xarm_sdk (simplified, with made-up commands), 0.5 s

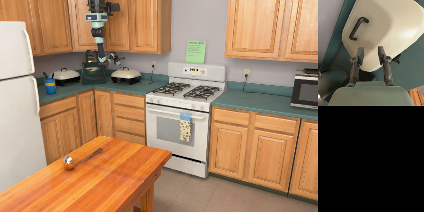R 511 102 1133, 64 0 -77, -59 -65 -48, 38. Base. Camera -2192 -1902 1661, 84 45 -30, 47 -88 0
arm.set_servo_cartesian([511.3, 101.6, 1133.2, -147.8, -24.6, -56.9])
arm.set_gripper_position(337)
base.move(0.0, 0.0, 0.0)

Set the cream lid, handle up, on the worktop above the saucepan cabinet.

arm.set_servo_cartesian([569.4, 101.4, 1157.5, -151.7, -3.2, -84.6])
base.move(0.0, 0.2, 0.0)
